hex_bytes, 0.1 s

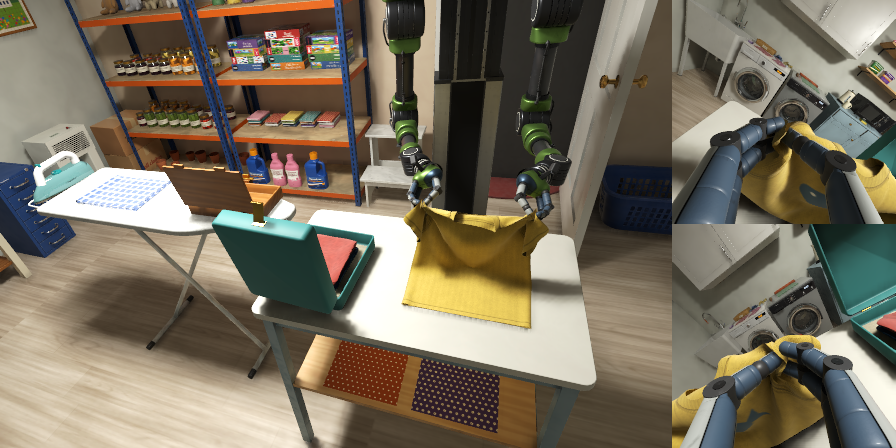R 166 627 928, -32 18 -93, -82 44 36, 0, tips 0 -11 144, 12 3 145, -12 3 145. L 431 629 834, -33 19 -92, -85 -48 21, 0, tips 0 4 144, 12 -8 146, -12 -7 146. Base. Camera 846, -7 58 81, 99 12 0

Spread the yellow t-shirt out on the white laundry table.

7B081A7C48237DE7FBFFF8008008008008008008008008007B77CF7C58057F4800FFF800800800800800800800800800800800800
